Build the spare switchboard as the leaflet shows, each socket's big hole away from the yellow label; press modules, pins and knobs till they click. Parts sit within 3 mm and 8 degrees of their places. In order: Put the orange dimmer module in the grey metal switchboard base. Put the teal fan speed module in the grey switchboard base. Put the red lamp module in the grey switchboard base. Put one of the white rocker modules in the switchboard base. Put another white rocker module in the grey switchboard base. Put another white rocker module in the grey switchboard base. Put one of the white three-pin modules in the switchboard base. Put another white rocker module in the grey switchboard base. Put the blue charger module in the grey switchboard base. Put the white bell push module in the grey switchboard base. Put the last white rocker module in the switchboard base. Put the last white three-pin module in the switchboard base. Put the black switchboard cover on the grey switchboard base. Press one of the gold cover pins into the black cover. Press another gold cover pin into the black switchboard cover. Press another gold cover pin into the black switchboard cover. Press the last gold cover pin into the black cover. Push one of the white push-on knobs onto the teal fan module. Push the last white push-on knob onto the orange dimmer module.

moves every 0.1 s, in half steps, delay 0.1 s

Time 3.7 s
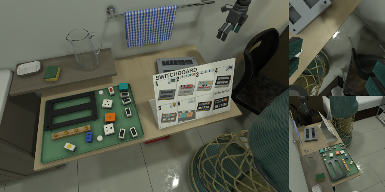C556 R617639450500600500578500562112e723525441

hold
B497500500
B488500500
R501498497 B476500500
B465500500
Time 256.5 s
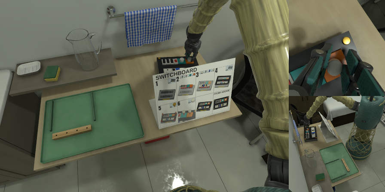C556 R576680453518595525581500441027e557534361

hold
hold
hold
R499508502
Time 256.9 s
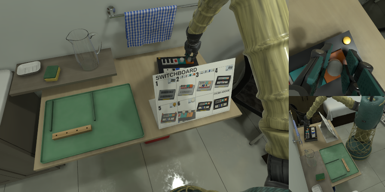C556 R576680453518595525581500441027e558534361

R499502502500500500511
hold
hold
hold
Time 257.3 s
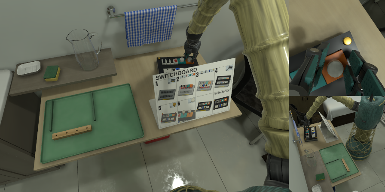C556 R576681453518595525581500441038e558534361

R501498498
R501494498
R498490499
R498478499
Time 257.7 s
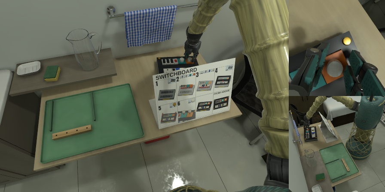C556 R576680453518595525581500441038e558534361

R499462497499500502500
R499444497496500503500
R501428498494500504500
R497414496490500506500
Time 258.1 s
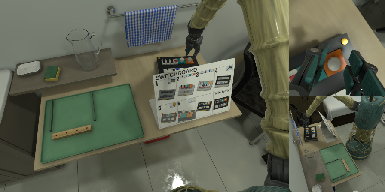C556 R576671453517596523581500441038e560529358

R494406495489500508540
R491410486488500510540e550454467
R484420478486500509540e548458468
R475436469486500509540
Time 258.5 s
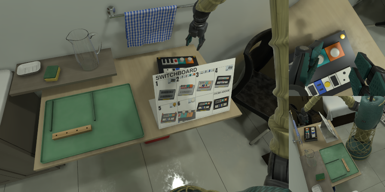C556 R575652451511598516581501441071e569519351

R468454461486500509533
R465472455486500509500
R464486452489500508500
R465496455490500506500
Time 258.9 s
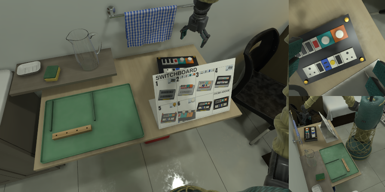C556 R568643442504600507581500441112e575512345

R469500459493500505500
R477500470494500504500
R483498476
R487498482496500503500
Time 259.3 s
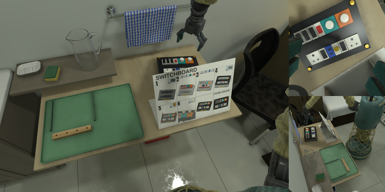C556 R562643435501600502581500441112e575510341

R490498488
R496500494
hold
R498500499
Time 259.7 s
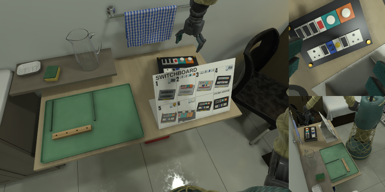C556 R561643432500600500581500441112e575509340

R498498499
hold
hold
hold
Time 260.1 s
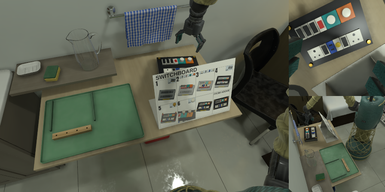C556 R560643432500600500581500441112e575509340

hold
hold
hold
hold
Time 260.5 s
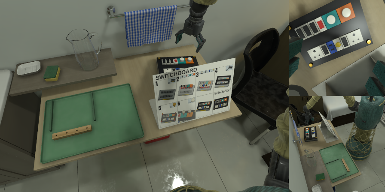C556 R560643433500600500581500441112e575509340

done
